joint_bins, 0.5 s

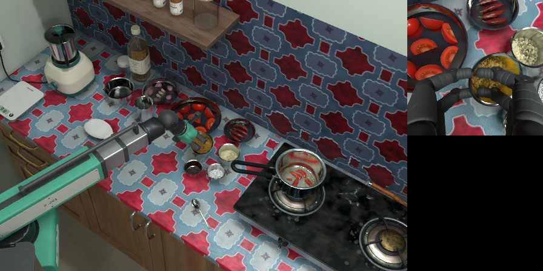R joints 61 69 69 0 -58 90, 416 -652 854, 26 -46 -85, -87 -49 0, 2, tips 18 -9 130, 18 9 129, -18 10 131, -18 -9 130. Torso joints 733. Camera -875 -470 2481, 62 -10 -78, -16 -99 0

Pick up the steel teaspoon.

128 104 104 129 201 128 0 128 128 128 128 128 128 128 128 128 128 128 128 128
